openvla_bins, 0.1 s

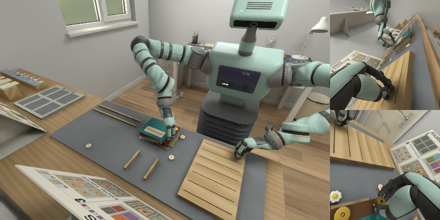R 18 99 644, -2 81 58, 16 58 -80, 14, tips 12 26 104, 20 52 105, 5 53 105. L 274 172 603, -42 76 49, 90 30 32, 0, tips 12 -43 102, 21 -40 103, 3 -35 102. Base. Camera 1345, 2 -81 -58

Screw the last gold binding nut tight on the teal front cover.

128 128 128 128 128 128 0 128 128 128 128 128 128 128 128 128 128 128 128 128 128 128 0 128 128 128 128 128 128 128 128 128 128 128 128
